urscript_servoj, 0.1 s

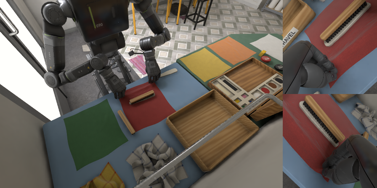R joints 20 29 -44 130 10 -88 40, 370 -91 16, 3 1 -100, 97 26 3, 0, tips 15 37 125, 21 48 125, 4 48 126, -12 47 122, -28 49 110. L joints 19 31 -42 130 11 -86 39, 375 104 15, 3 -1 -100, -97 25 -3, 0, tips 14 -41 125, 21 -49 125, 3 -46 125, -12 -47 121, -28 -49 110. Torso joints 266. Base. Camera 824 -219 663, -50 28 -82, 52 85 -2
servoj([0.3458, 0.5135, -0.7757, 2.2772, 0.1740, -1.5277, 0.7009]) # right
rq_move(255) # right
set_thumb([0.015, 0.037, 0.125]) # right
set_index([0.021, 0.048, 0.125]) # right
set_middle([0.004, 0.048, 0.126]) # right
set_ring([-0.012, 0.047, 0.122]) # right
set_little([-0.028, 0.049, 0.110]) # right
servoj([0.3347, 0.5373, -0.7402, 2.2739, 0.1986, -1.5095, 0.6861]) # left
rq_move(255) # left
set_thumb([0.014, -0.041, 0.125]) # left
set_index([0.021, -0.049, 0.125]) # left
set_middle([0.003, -0.046, 0.125]) # left
set_ring([-0.012, -0.047, 0.121]) # left
set_little([-0.028, -0.049, 0.110]) # left
set_torso([0.266])
set_base([0.000, 0.000, 0.0000])

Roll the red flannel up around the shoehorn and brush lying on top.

servoj([0.3471, 0.5123, -0.7761, 2.2692, 0.1748, -1.5255, 0.6995]) # right
rq_move(254) # right
set_thumb([0.017, 0.051, 0.120]) # right
set_index([0.020, 0.042, 0.123]) # right
set_middle([0.004, 0.044, 0.125]) # right
set_little([-0.028, 0.050, 0.109]) # right
servoj([0.3340, 0.5361, -0.7419, 2.2667, 0.1956, -1.5028, 0.6854]) # left
set_thumb([0.016, -0.054, 0.121]) # left
set_index([0.020, -0.042, 0.123]) # left
set_middle([0.004, -0.044, 0.124]) # left
set_ring([-0.012, -0.048, 0.122]) # left
set_base([0.000, 0.000, 0.0002])
